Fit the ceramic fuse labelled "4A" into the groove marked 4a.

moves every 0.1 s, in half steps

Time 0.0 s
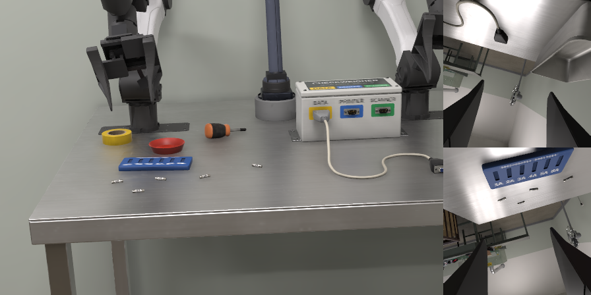C517 R458580589506559419600491501075 L609579592496559420600509502075

R500500500500500500492
R512500496504496503500
R531502490507488505492
R562504481513474511500
R594512473518462518491
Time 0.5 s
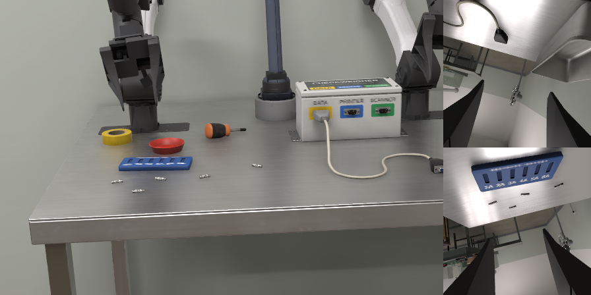C517 R464580588513562423599493511051 L609579592496559420600509502075

R617520466523452522500
R629526457524446524492
R631528452519442524500
R631532449516438521492
R634538450513432516500
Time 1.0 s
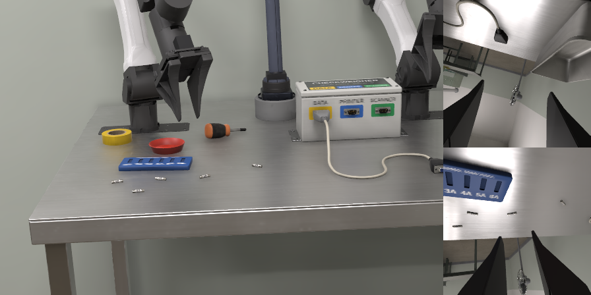C517 R487586582527576440591500541034 L609579592496559420600509502075

R638544453512428514492
R635552456509428509500
R628560465507430505500
R607562471505440502500
R582558475502454499500
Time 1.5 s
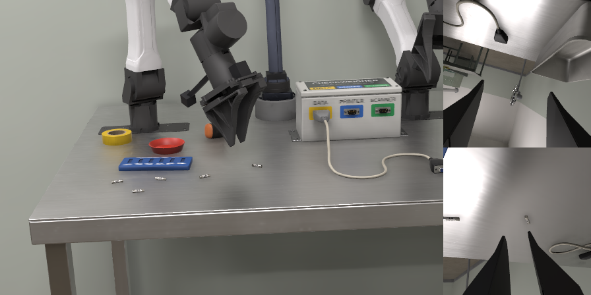C517 R510597575540583462568501573026 L609579592496559420600509502075

R557546479498468496500
R539532484
R525516487495488496500
hold
R511500492
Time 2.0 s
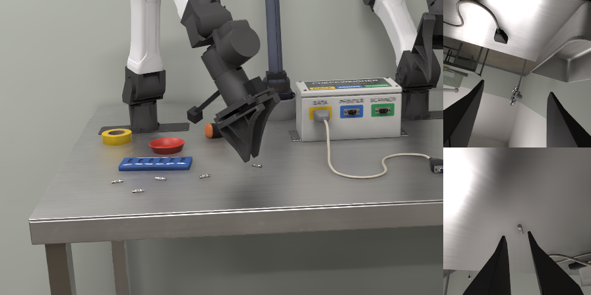C517 R517604573545583468559500581026 L609579592496559420600509502075

hold
hold
R507498496499496498497
R508498494497498499500
R511498492496500497500
R513500491
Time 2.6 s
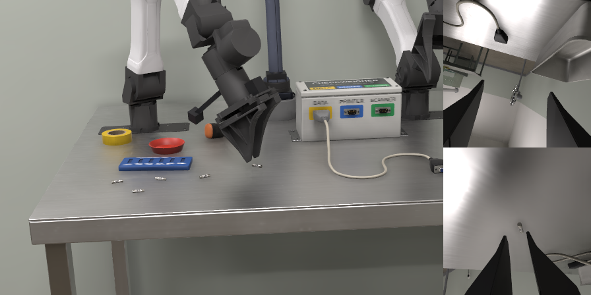C517 R517604573545583468558500581023 L609579592496559420600509502075

R515502490495502498495
R517502489495504498500
R515504490
R511506490
R507508492
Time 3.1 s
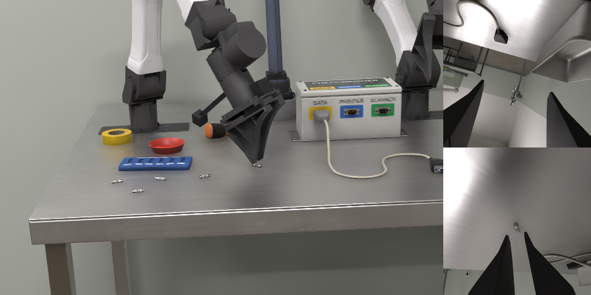C517 R519605572546582466558501581018 L609579592496559420600509502075

R504508495
R502508499500502500497
R502504499500502500497
hold
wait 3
R501504497
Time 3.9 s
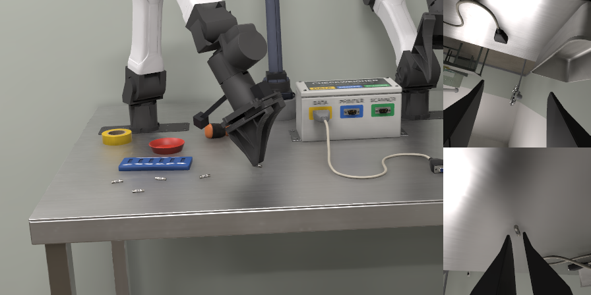C517 R520606572545582466559501581015 L609579592496559420600509502075

R500508496500502500497
hold
R500506496499502498497
R501502497
R501502497499502498497
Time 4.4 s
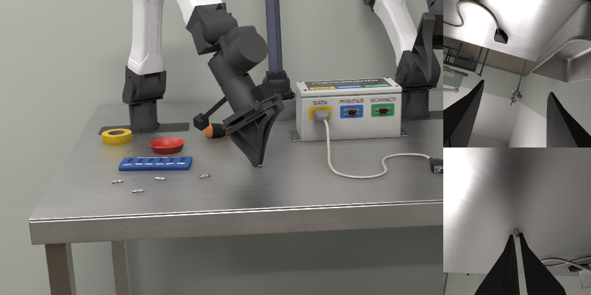C517 R519607572545583466559501581008 L609579592496559420600509502075

hold
hold
hold
R497484499
R489468501
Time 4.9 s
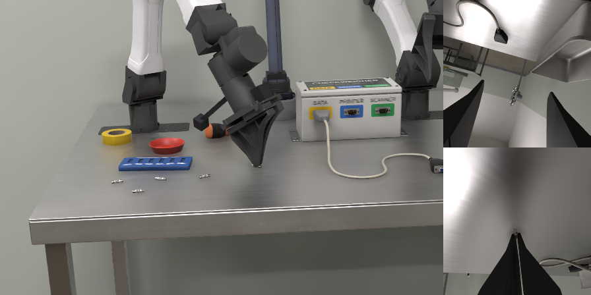C517 R519607572545582466559501581004 L609579592496559420600509502075

R463452506500512500500
R435444514500526500500
R406452524504548503500
R387466534506568503500
R377478537507586505500
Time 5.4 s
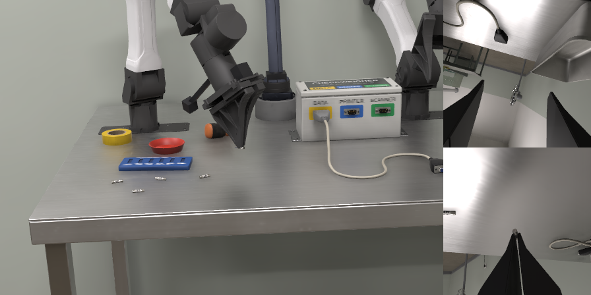C517 R509597573541580457570502571004 L609579592496559420600509502075

R372486535507596505500
R370496532507602505500
R370504527506602503500
R373512528506598503500
R381518526504590503500
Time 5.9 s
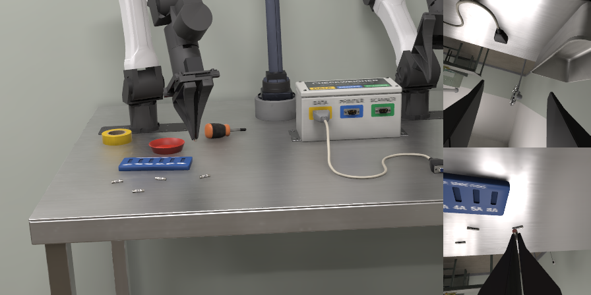C517 R487595578513582444597502525004 L609579592496559420600509502075

R404524523504572503500
R426528518501552502500
R454526511501534502500
R475520504
R489510497
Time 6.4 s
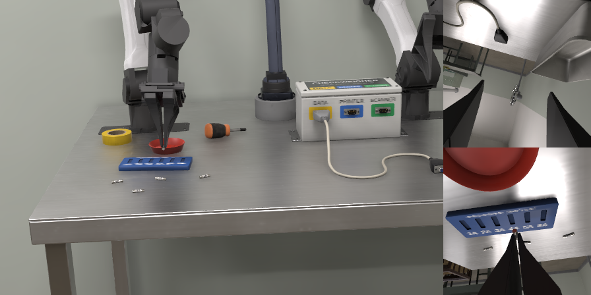C517 R474600582493584446600504493004 L609579592496559420600509502075

hold
hold
hold
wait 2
R499502489495502498500
R499508485495500498500
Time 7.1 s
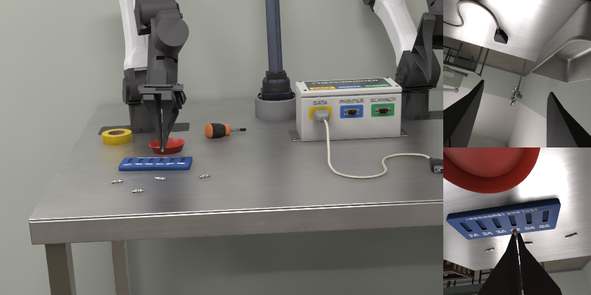C517 R473600581493583445600503492004 L609579592496559420600509502075

R499516485
R500522487
R500522491497498499500
R500518496499498498500
R500510496
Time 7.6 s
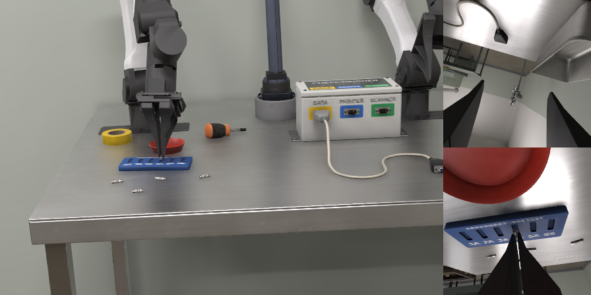C517 R472604581492583445600503491004 L609579592496559420600509502075

R501504497500498500500
hold
hold
R501500497
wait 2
R501500497498498501509
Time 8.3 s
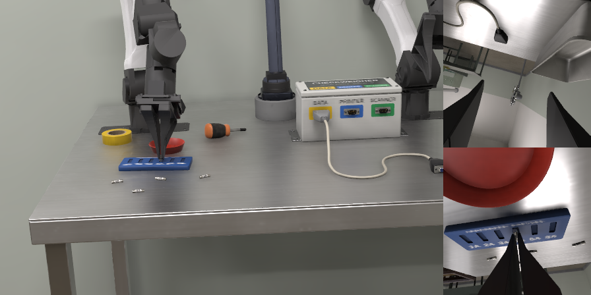C517 R472605581493583445600503491004 L609579592496559420600509502075

hold
hold
hold
R501492497
R499480498
R502460508500500500540
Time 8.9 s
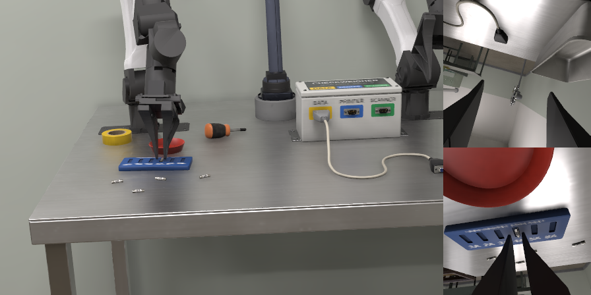C517 R473604580493583445600503491013 L609579592496559420600509502075

R501438524500500500540
R502430546503500501540
R499436568505500502536
R495452577
R490472571
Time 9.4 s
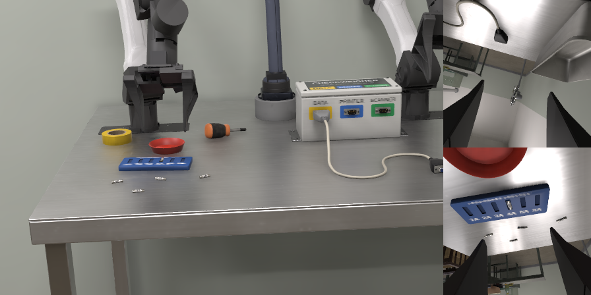C517 R475591584496580441600500494075 L609579592496559420600509502075

R488488554
R487498536
hold
hold
hold
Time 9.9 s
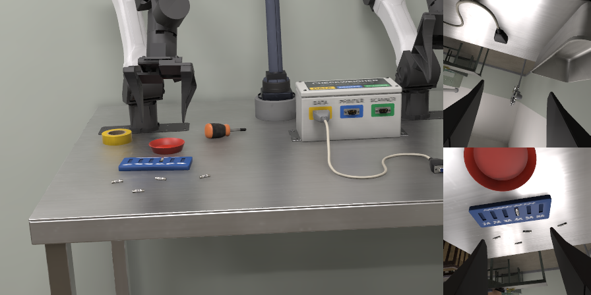C517 R474589591494583444600502493075 L609579592496559420600509502075

hold
hold
hold
hold
hold
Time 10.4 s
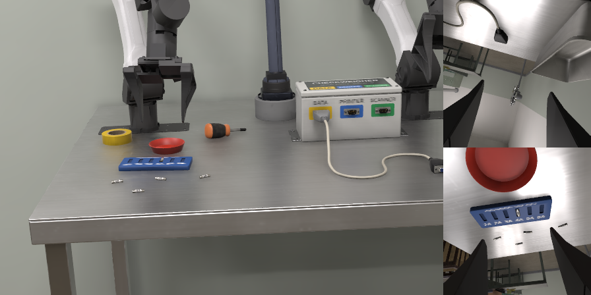C517 R474590591494583445600502493075 L609579592496559420600509502075

hold
hold
hold
hold
hold
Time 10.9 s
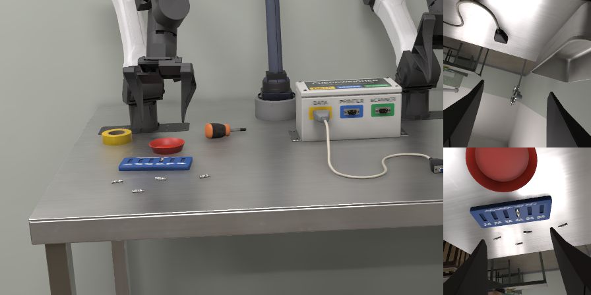C517 R474590591494583445600502493075 L609579592496559420600509502075

done
